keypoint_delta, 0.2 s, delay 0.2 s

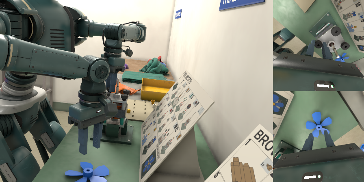R -90 325 579, 1 100 1, -60 1 -80, 36. L -75 246 896, 0 100 0, 54 0 -84, 25. Base. Camera 421, 3 27 96, 99 -11 0

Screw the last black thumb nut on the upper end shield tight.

R500499500 L499500500466500520530500482 B500500500
